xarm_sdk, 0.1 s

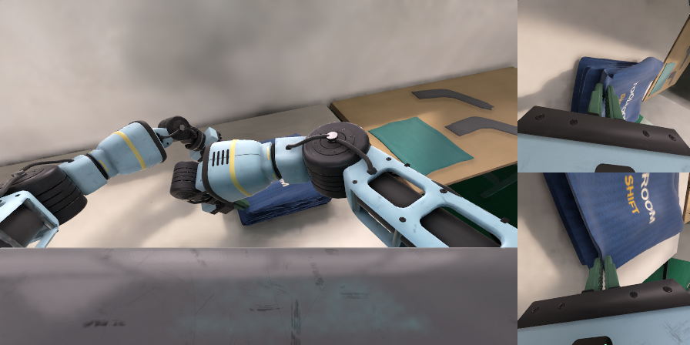R 388 45 896, 17 -53 -83, 24 -79 56, 6. L 584 114 896, 20 -61 -76, 24 -73 65, 7. Base. Head 0 52. Camera 93 0 1431, 62 0 -79, 0 -100 0
right.set_servo_cartesian([387.7, 45.3, 895.6, 146.1, -0.3, 17.2])
right.set_gripper_position(47)
left.set_servo_cartesian([584.1, 113.8, 895.7, 139.8, 0.3, 18.2])
left.set_gripper_position(54)
base.move(0.0, 0.0, 0.0)
head.move(0.0, 52.0)

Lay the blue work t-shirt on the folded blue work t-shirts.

right.set_servo_cartesian([386.7, 47.8, 895.6, 146.1, -0.3, 17.2])
right.set_gripper_position(56)
left.set_servo_cartesian([584.1, 116.3, 895.7, 139.9, 0.5, 17.9])
left.set_gripper_position(55)
base.move(0.0, 0.2, 0.0)
